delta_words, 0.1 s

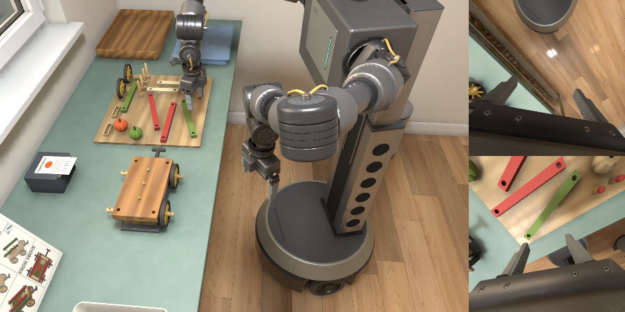R -145 870 1123, 0 100 0, 38 0 92, 71. L 65 821 694, 0 100 0, 54 1 -84, 110. Base. Camera 1761, 0 72 69, 100 0 0

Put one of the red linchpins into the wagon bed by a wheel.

R left 1 down 2 away 55 cw 4 close 39 L away 1 tipaway 0 B500500500
